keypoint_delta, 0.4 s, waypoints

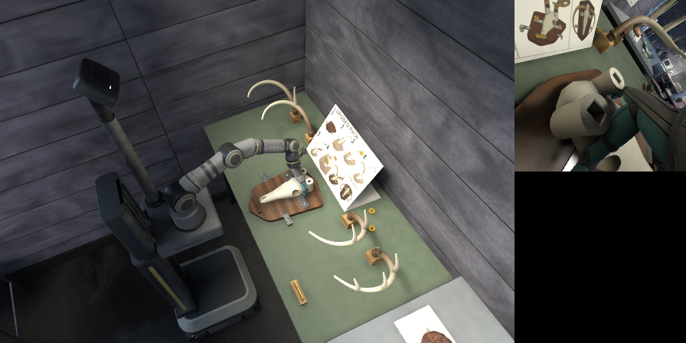R 67 1417 997, -12 99 3, 39 7 -92, 81, tips 14 -31 89, 18 110 90, 4 110 91. Base. Camera 1460, -7 79 61, 100 9 0

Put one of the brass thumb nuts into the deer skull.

R500464501t499499499i500500500m500501499 B500501500
